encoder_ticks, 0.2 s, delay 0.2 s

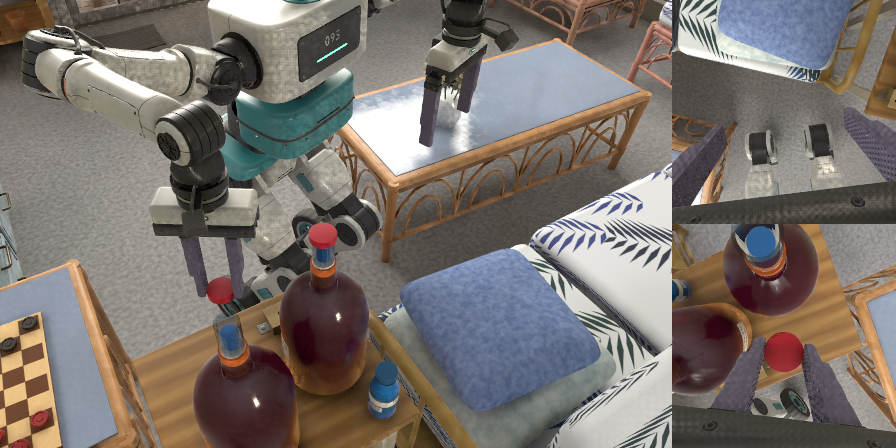R joints 4 118 0 92 -66 90 -125, 372 -539 912, 5 -7 -100, -80 -60 0, 41. L joints 121 5 -94 73 -61 98 -111, 440 -21 950, 0 0 -100, 0 -100 0, 128. Torso joints 176. Base. Camera 801 -813 1539, -43 55 -72, 78 62 1
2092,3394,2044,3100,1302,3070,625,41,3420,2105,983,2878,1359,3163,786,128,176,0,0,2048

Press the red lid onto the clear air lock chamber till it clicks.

1897,3502,2191,2836,1391,3136,496,31,3419,2105,983,2877,1359,3163,785,128,176,0,0,2048
